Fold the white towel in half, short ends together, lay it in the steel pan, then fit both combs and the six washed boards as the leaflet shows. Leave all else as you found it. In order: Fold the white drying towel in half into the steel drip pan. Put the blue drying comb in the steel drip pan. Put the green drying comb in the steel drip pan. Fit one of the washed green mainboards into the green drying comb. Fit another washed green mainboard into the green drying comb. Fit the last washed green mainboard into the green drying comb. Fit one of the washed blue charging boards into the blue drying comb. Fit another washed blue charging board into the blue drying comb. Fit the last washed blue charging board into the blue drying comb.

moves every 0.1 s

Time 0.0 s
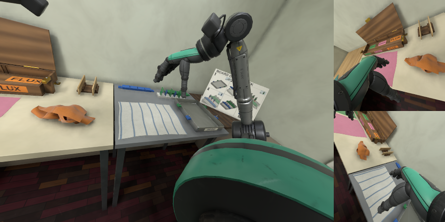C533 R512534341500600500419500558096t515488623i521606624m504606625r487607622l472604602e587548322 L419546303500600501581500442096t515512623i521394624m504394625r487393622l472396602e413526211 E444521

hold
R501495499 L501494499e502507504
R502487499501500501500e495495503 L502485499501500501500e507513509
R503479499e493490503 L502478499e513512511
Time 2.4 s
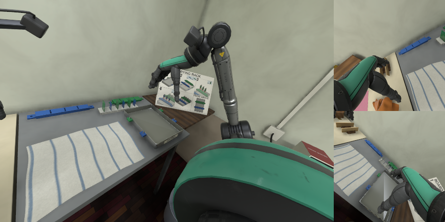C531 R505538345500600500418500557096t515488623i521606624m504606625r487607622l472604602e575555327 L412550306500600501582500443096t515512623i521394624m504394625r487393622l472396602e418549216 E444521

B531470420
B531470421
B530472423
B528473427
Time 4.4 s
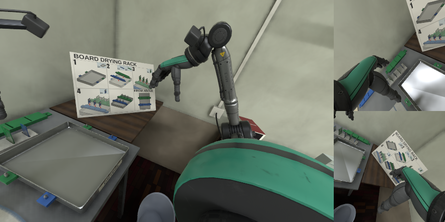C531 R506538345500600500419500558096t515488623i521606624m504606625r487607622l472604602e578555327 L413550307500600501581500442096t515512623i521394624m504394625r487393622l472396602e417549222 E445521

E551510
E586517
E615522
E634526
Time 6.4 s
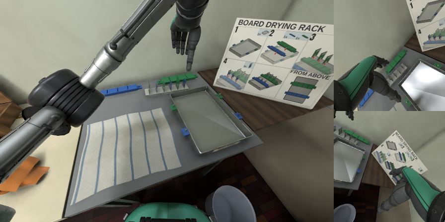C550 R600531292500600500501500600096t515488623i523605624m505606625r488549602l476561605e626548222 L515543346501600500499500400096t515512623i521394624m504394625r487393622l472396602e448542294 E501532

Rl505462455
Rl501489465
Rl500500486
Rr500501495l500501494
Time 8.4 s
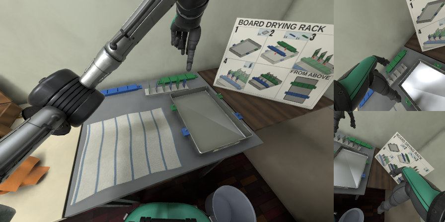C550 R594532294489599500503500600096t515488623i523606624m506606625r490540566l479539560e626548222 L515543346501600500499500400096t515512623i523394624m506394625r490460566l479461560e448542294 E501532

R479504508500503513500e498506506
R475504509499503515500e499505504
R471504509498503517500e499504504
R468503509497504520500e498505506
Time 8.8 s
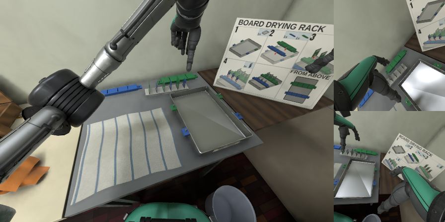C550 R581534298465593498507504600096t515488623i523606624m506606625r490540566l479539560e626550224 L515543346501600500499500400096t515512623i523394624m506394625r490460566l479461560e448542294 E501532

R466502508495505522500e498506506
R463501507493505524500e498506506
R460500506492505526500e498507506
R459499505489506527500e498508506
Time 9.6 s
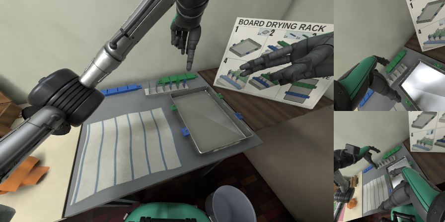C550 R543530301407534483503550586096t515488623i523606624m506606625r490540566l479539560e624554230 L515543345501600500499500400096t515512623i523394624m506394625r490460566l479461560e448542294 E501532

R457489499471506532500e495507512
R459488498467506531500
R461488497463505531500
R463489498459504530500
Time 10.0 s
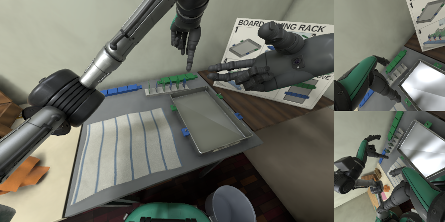C550 R525523300403482487478583551096t515488623i523606624m506606625r490540566l479539560e622557235 L515543346501600500499500400096t515512623i523394624m506394625r490460566l479461560e448542294 E501532

R465490499455503529500e495506512
R467491499451501527500e495504512
R469494500448500525500e495504513
R469498500445499523500e495503513
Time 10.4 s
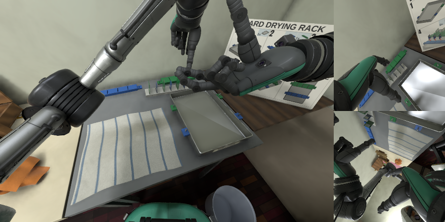C550 R511518301417447518445582485096t515488623i523606624m506606625r490540566l479539560e620558241 L515543346501600500499500400096t515512623i523394624m506394625r490460566l479461560e448542294 E501532

R470504500442497521500e494503513
R471508500440495519500e494502513
R471512499438494517500e494501514
R471517498437494514500e494500514
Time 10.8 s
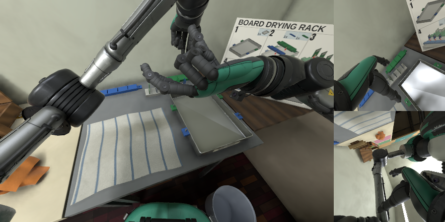C550 R499523302426463556434523429096t515488623i523606624m506606625r490540566l479539560e617559247 L515543346501600500499500400096t515512623i523394624m506394625r490460566l479461560e448542294 E501532

R471521496435493512500e494500514
R470524492432492512500e493499515
R467521488430489513500e490499519
R467508485438487513500e486501523
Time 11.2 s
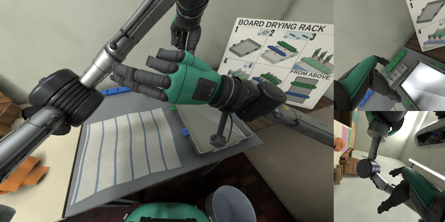C550 R485533298419512558448440440096t515488623i523606624m506606625r490540566l479539560e613559254 L515543346501600500499500400096t515512623i523394624m506394625r490460566l479461560e448542294 E501532

R470495484453487511500e483501525
R473486483464487509500e482500524
R474483483470487508500e481499524
R475483483473487506500
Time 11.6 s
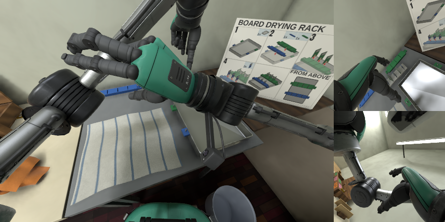C550 R474529291409526533464412469096t515488623i523606624m506606625r490540566l479539560e606559265 L515543346501600500499500400096t515512623i523394624m506394625r490460566l479461560e448542294 E501532

R477485487475489503500
R480485494479493500500
R484485503483498496500e484491518
R488485512487502493500e486489516
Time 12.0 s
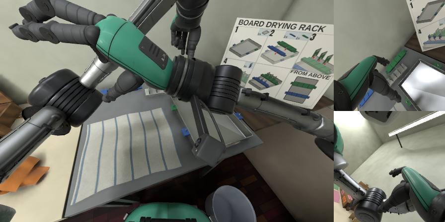C550 R465523287407534513465406496096t515488623i523606624m506606625r490540566l479539560e598556274 L515543346501600500499500400096t515512623i523394624m506394625r490460566l479461560e448542294 E501532

R493486515492504489500e487489514
R497487515495505487500e489489512
R501488510497503485500e489488511
R503488504499500485500e490488510
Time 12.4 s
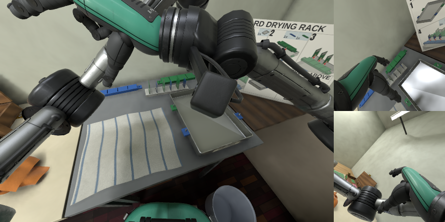C550 R464518293418555514445416506096t515488623i523606624m506606625r490540566l479539560e593551279 L515543346501600500499500400096t515512623i523394624m506394625r490460566l479461560e448542294 E501532

R504490495499496485500e490487509
R505493487500493484500e490487509
R505499480500490482500e488487509
R503508475500488481500e487487510
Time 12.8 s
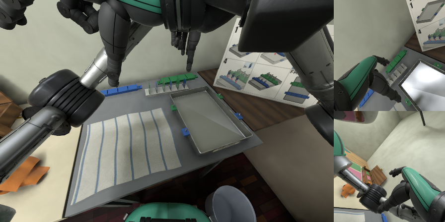C550 R466518287433574505426433498096t515488623i523606624m506606625r490540566l479539560e588546283 L515544346501600500499500400096t515512623i523394624m506394625r490460566l479461560e448542294 E501532

R502516474501488480500e486487509
R501525475501489479500e485489509
R501529476500490478500e484489508
R502532479500491478500e484491508
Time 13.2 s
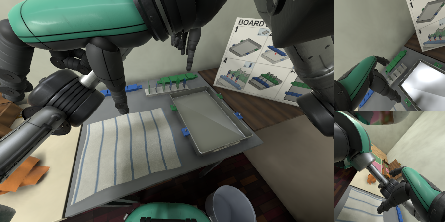C550 R468530276459591497410459484096t515488623i523606624m506606625r490540566l479539560e582541287 L515543346501600500499500400096t515512623i523394624m506394625r490460566l479461560e448542294 E501532

R504531481501492480500e486491506
R505529484502494482500e487493505
R506525487502495483500e488493505
R506522489502496485500e489494504
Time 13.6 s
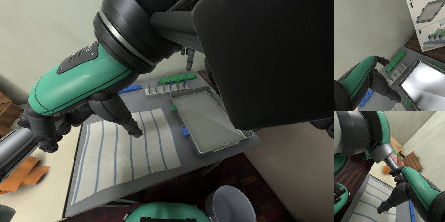C550 R471541270482598498405482476096t515488623i523606624m506606625r490540566l479539560e576538289 L515543346501600500499500400096t515512623i523394624m506394625r490460566l479461560e448542294 E501532

R506517492502496487500
R506513494502497490500
R504510495501498493500
R503506497500499495500
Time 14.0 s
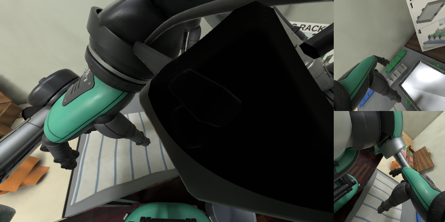C550 R475548267498600500404498471096t515488623i523606624m506606625r490540566l479539560e573536290 L515543346501600500499500400096t515512623i523394624m506394625r490460566l479461560e448542294 E501532

R502503499500499497500
hold
hold
R499507501t500501500i500495501m500498500 L496501498500503500500t500498500i501505501m500502500
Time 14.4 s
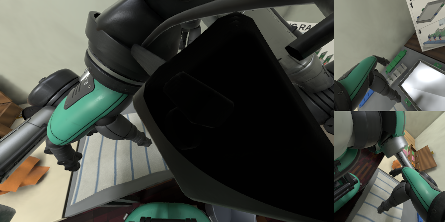C550 R475549268500600500404500470096t515488623i523605624m506606625r490540566l479539560e573535290 L515543345501600500499500400096t515512623i523395624m506394625r490460566l479461560e448542294 E501532

R498518502t500507501i500490501m500493500 L492504496500507500500t500493501i501510501m500507500e483503500
R497532505t500512501i500486501m500488500 L485507493500511500500t500489501i500514501m500512500e471503500
R497544507t500514501i501488500m500488500 L480509491500515500500t500486501i500512500m500512500e463504498
R498550506t500512500i501490500m500488500 L478511490500518500500t500488500i500510500m500512500e460506495
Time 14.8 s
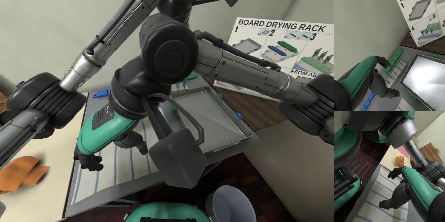C550 R474564270500600499404500470075t515502625i524589626m506593625r490540566l479539560e575542289 L508547342501600501480501402074t515498625i524411626m506407625r490460566l479461560e437544293 E501532

R499548504t500504500i500496500m500495500 L477510489499519500500t500491500i500504500m500505500e463509492
R499534502t500505500i500497500m500495500 L477510489499519500500i500503500m500505500
R500519500t500505500m500499500 L478510490499518500500t500496500m500502500
R500508500t501515500i499494500m500494500r500500498l500501498 L478510490500518500500t500489500i500505500m500505500r500500498l500500498
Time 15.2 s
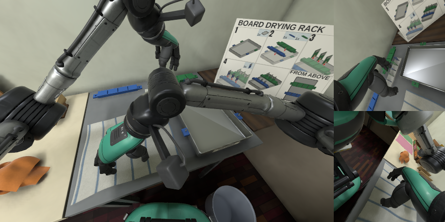C550 R474577271500600499404500470064t515507624i524585625m506588625r490540566l479539560e577550287 L499551338500600500457500410063t515492624i524415626m506413625r490460566l479461560e422549289 E501532

Rt500502500i500499500m500499500r500500499l500501500 L478510489500519500500t500499500i500501500m500501500r500501500l500500499
R500500500t500497500i500501500m500499500r500500501 L477510489499519500500t500503500i500499500m500501500r500500501l500500501
Rr500500501 L477510490499518500500r500500501l500500501
L477511490499518500500
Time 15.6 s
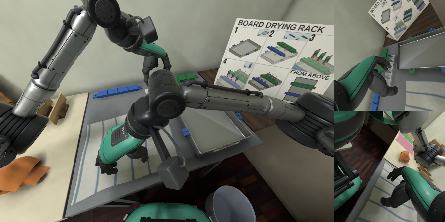C550 R474578271500600500404500471061t515509625i524584626m506586625r490540566l478540560e577551287 L490556334500600501434501425061t515491624i524415626m506414625r490460566l479461560e411555283 E501532

Ri500501500 L478511490499518500500
L478510490500518500500
L478510489500518500500
L477511489499518500500
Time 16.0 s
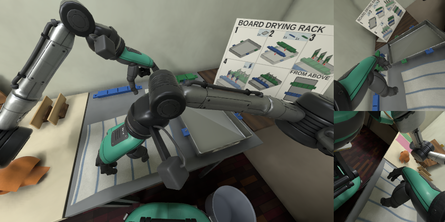C550 R474578271500600500404500470062t515508625i524585626m506586625r490540566l478540560e577551287 L480560329500600501416500446062t515492624i524415626m506414625r490460566l478461560e403558276 E501532

L477512490499518500500e488510486
L477514490499517500500
L476518489499514500500
L472525487500508500500
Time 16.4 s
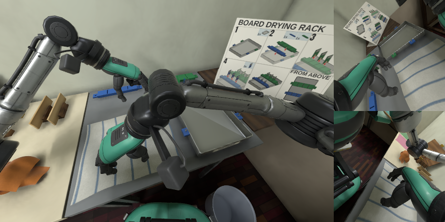C550 R474578271500600500404500470062t515508625i524585626m506586625r490540566l478540560e577550287 L468568324500600500405501470062t515492624i524415626m506414625r490460566l478461560e396562268 E501532

L469531486
L476525488
L486515493
L495507497
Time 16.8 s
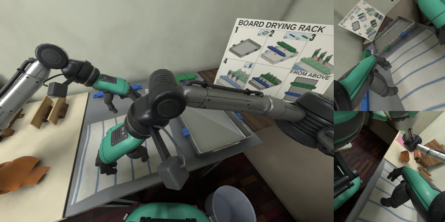C550 R474578271500600500404500470062t515508625i524585626m506586625r490540566l478540560e578550287 L460577320500600501404501470062t515492624i524415626m506414625r490460566l478461560e388564257 E501532

hold
L500500500
L499500500
hold
hold
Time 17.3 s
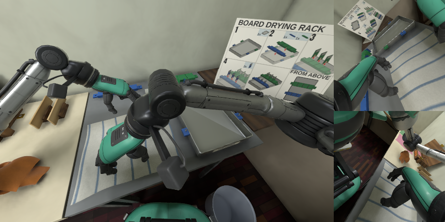C550 R474578271500600500404500470062t515508625i524585626m506586625r490540566l478540560e577550287 L459578320500600500404500470062t515492624i524415626m506414625r490460566l478461560e388564256 E501532

hold
Le497493501
Le491482500
Le487474498
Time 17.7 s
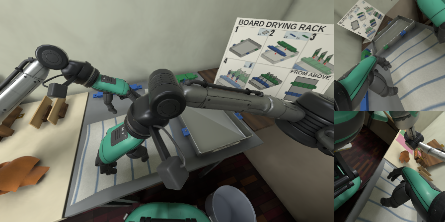C550 R474578271500600500404500470062t515508625i524585626m506586625r490540566l478540560e577550287 L459578320500600500404500471062t515492624i524415626m506414625r490460566l478461560e386561256 E501532

L500500499500500500500e488473498
Le490475498
Le492477498
Le493478498
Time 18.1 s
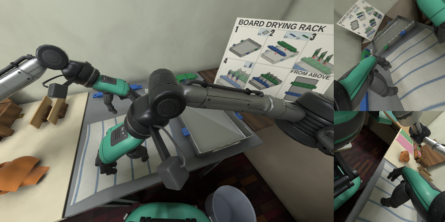C550 R474578271500600500404500470062t515508625i524585626m506586625r490540566l478540560e577550287 L459578319499600500404500471062t515492624i524415626m506414625r490460566l478461560e381550255 E501532

Le495478499
Le496483499
hold
hold
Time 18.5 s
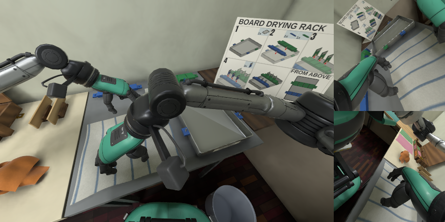C550 R474577271500600500404500470062t515508625i524585626m506586625r490540566l478540560e577550287 L459578319500600500404500471062t515492624i524415626m506414625r490460566l478461560e380543254 E501532

hold
hold
Re504488501
Re506478502
Re505481502
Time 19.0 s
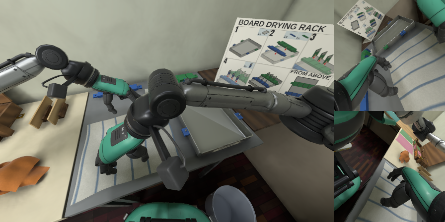C550 R474578271500600500404500470062t515508625i524585626m506586625r490540566l478540560e578546287 L459578320500600500404500471062t515492624i524415626m506414625r490460566l478461560e380543254 E501532

L500500500
hold
R500499500
hold
hold
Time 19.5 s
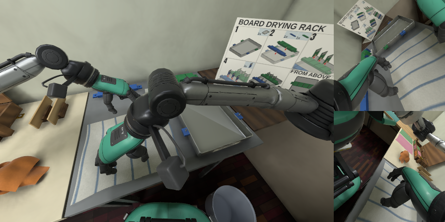C550 R474578271500600500404500470062t515508625i524585626m506586625r490540566l478540560e579544288 L459578320500600500404500471062t515492624i524415626m506414625r490460566l478461560e380543254 E501532

R498504499 L498504500
R497509497 L496509500
R496516496501501501500 L493515501
R495520495 L493519501499500500500
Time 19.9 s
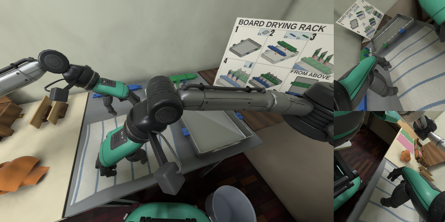C550 R473581270500600500404500471062t515508625i524585626m506586625r490540566l478540560e578546288 L458581320500600500404500471062t515492624i524415626m506414625r490460566l478461560e379544253 E501532

R496519496500500500500 L495518500
R498515498 L498514500
R500510500 L499510500
R500506500 L500507500
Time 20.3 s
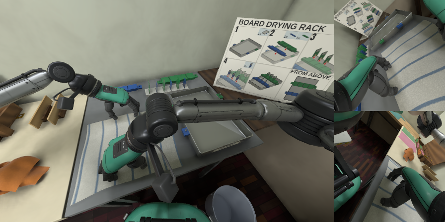C550 R471588269500600500404500471062t515508625i524585626m506586625r490540566l478540560e577549287 L456588320500600499404500471062t515492624i524415626m506414625r490460566l478461560e379545252 E501532

R500503500
hold
hold
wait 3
L501499500
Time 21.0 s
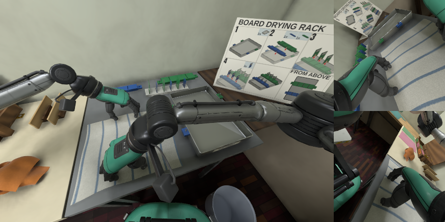C550 R471589269500600500404500471062t515508625i524585626m506586625r490540566l478540560e577549287 L456589320500600499404500471062t515492624i524415626m506414625r490460566l478461560e379545252 E501532

hold
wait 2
L500500499
R500501500 L500502499
R500503500 L500503500
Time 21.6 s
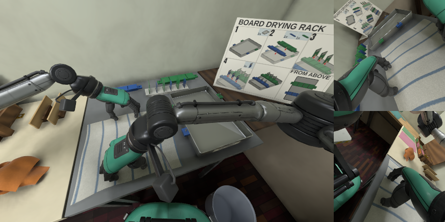C550 R471589269500600500404500471062t515508625i524585626m506586625r490540566l478540560e577550287 L456589320500600499404500471062t515492624i524415626m506414625r490460566l478461560e379545252 E501532

R500503500 L500503500
R500502499 L500502500
hold
L500501500500500500500
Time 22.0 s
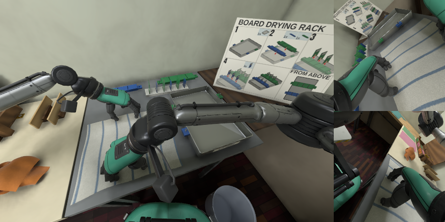C550 R471590269500600500404500471062t515508625i524585626m506586625r490540566l478540560e578550287 L456590320500600500404500471062t515492624i524415626m506415625r490460566l478461560e379546252 E501532

Lm501500500
hold
R500500500
R500502500 L500502499
R500503500 Lm500499501
R500503500 L499503499
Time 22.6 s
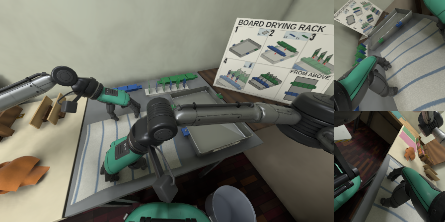C550 R471591269499600500404499471062t515508624i524585626m506586625r490540566l478540560e577550287 L456590320500600500404500471062t515492624i524415626m506415625r490460566l478461560e379546252 E501532

R500504500
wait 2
Rt500501500m501500500
R501503500 L500503500500500500500
Rt499501500 L500503500500500499500
R500502500
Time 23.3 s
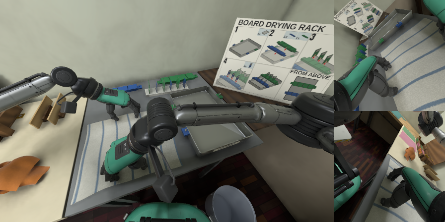C550 R471591269499600500404499471062t515508624i524585625m507586625r490540566l478540560e578550287 L456590320501600501404502471062t515492624i524415626m506415625r490460566l478461560e378546252 E501532

hold
hold
Rt500505500i500495500m500495500 Lt500495500i500505500m500505500
hold
R500503500m499495500 Li500505500
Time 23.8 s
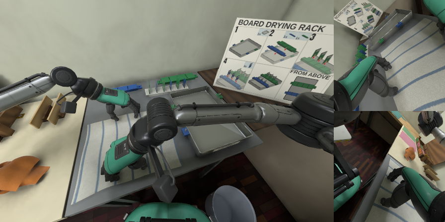C550 R471591269499600500404499471060t515509624i524584625m507583625r490540566l478540560e577550287 L456590320501600501404502471059t515492624i524419626m506416625r490460566l478461560e378546252 E501532

Rt500505500i500495500m499495500 Lt500495500i500505500m500505500
Rt500501500m500495500 Li500505500m500505500
R501503501i500495500m500495500 Lt500499500i500505500m500505500
Ri500495500m500495500 Li500505500m500501500
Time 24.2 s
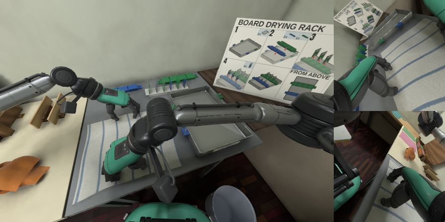C550 R471591269499600500404499471058t515508624i524582626m506580625r490540566l478540560e577550287 L456590320501600501404502471056t515491624i524424626m506417626r490460566l478461560e378546252 E501532

Rt500501500i500495500m500495500 L499504499i500506500
Ri500495500m500495500 Li500506500
Ri500495500m500494500 Li500506500
Ri500495500 L499503500i500506500
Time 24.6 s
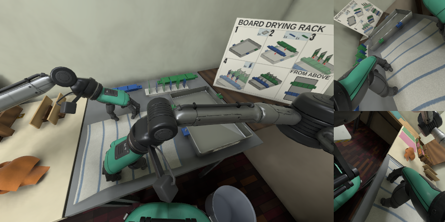C550 R471590269499600500404499471055t515508624i524578626m507578626r490540566l478540560e578550287 L456590320502600501404502471053t515491624i524430626m506416625r490460566l478461560e378546252 E501532

Ri500494499m500499499 Li500507500
Ri500494499 Li500508499
Ri500494500 L499504499t500492500i499506498m500503499r500500499
L499504499t501485499i499509497m500507499r500500497l501500497
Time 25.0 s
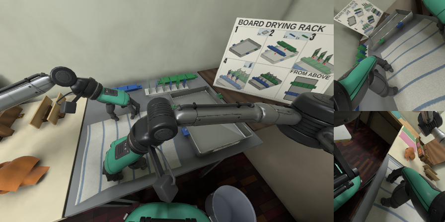C550 R471591269499600500404499471052t515509624i524574625m507577625r490540566l478540560e577550287 L456590320502600501404502471050t515491624i524434626m506418625r490460566l478461560e378546252 E501532

Ri500495500 Lt501479498i498510497m500509498
Ri500494499 Lt502480498m500508499r500500497
Ri500494499 Lt502480497i499505499m500506499r500500497l501500498
Rt500503500i500498500 L502502500t501483497i500505499m500505499r500500497l501500498
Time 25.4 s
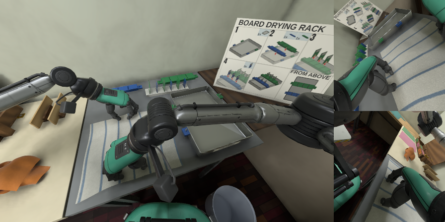C550 R471591269499600500404499471051t515508624i524572626m507577625r490540566l478540560e578551287 L456590320501600500404501470027t515478624i522444623m506428624r490460562l479461556e379546252 E501532

Rt500510500i499496499m500497500r500500499l501500499 L502502500t501486498i500506500m500505500r500500497l500500498
Rt500517499i499492498m499494499r500500497l501500497 Lt501492499i500505500m500505500r500500497l500500498
R501503500t501520498i499489498m499492499 L500502500t500493499i500505500m500505500l500500498
Rt501519497i499491498m500493498r500500497l500500497 Lt500494498i499506499m500506499r500499497l500499498
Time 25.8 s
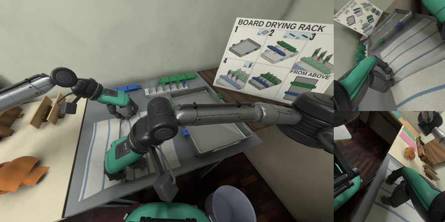C550 R471591269500600500404500471037t515517624i523566624m506571624r490540564l479540557e577550287 L456590320501600501404501471008t516465622i523450623m506433623r491460559l479461554e378546251 E501532

Rt501517497i499492499m500493499r500500497l500500498 L499503500t500494498i499506499m500506499l500499498
Rt501512498i499493499m500494499r500500497l500500498 Lt500493498i499507498m500505499
Rt500508499i500494500m500494500r500500497l501501498 Lt501492498i499507498m500504500r499499499l500499499
Rt500507499i500495500m500495500r500500497l501501498 Lt501490498i498508498m500503500
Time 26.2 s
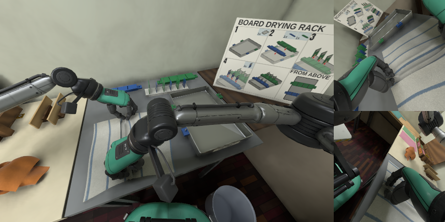C550 R471591269500600500404500471013t516532622i522557623m506563623r490540560l479540555e577550287 L457590320502600501404502471004t516465622i523452624m506440622r490459557l479459552e378546252 E501532

R499502500t500507499i500495500m500495500l500501498 Lm500503500r499498499l500499499
R499503500t501507498i500494499m500495499r500501498l500500498 Lt501488497i498509497m500503500
Rt501507498i499493499m500495499l500500498 Lt501487496i498509496m500503500
R501503500t501508498i499493499m500496499r499501498l500501498 Lt502487496m500503500
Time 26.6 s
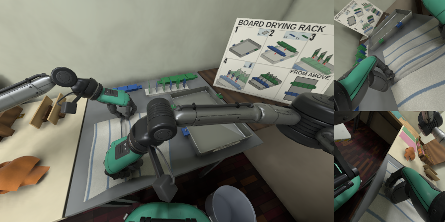C550 R471591269499600500404499471004t516536621i523554624m506557622r491541558l479541552e577551287 L457590320502600501404502471001t515464623i524453625m506443623r490457556l478458551e379546252 E501532

Rm500497499r499501499 L499504500t502486496m500503500
Rt501509498i499492498m500497500 L499503500
Rm500497500r500502499
Rt501510497i499491497m500497500
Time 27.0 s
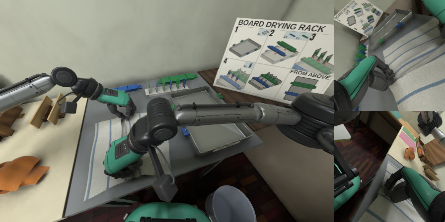C550 R471591269499600500404499471001t516537622i523552625m506553622r490542556l478542551e578551287 L457590320502600500404502471000t514462623i525452625m506445623r490457556l478458551e379546252 E501532

Rt501511497i498491497m500496500
Ri498491497
Ri498491497
R501503500t501512496i498490497m499496498 L499502500m499502499
R501502500m499495498 L499501500
